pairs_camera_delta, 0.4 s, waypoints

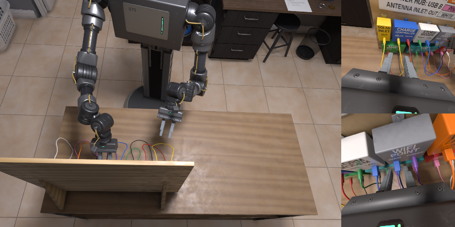R -301 227 1065, -6 89 46, -100 -4 -6, 30. L -24 97 1067, -24 96 13, -97 -25 4, 30. Base. Camera 1261, 7 -46 -89

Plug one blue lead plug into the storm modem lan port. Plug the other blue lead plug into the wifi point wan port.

R: position x=-15 y=-59 z=+14 rotation rx=-4.6 ry=+0.8 rz=+1.8 grip=+26 | L: position x=-20 y=-6 z=+31 rotation rx=-2.0 ry=+1.1 rz=+2.1 grip=+26 | base forward=+0 left=+0 turn_left=+0.0
